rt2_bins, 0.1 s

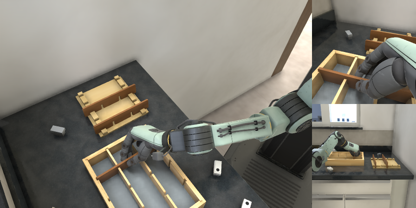R 651 -463 927, 48 -22 -85, -36 -93 4, 0, tips 20 46 149, 32 65 150, 8 65 150, -13 52 68. Camera 919 -172 1697, -50 -36 -79, -59 81 1

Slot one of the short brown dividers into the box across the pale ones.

0 128 128 125 128 128 128 255 128 128 128 128 128 128 128 128 128 128 128 128
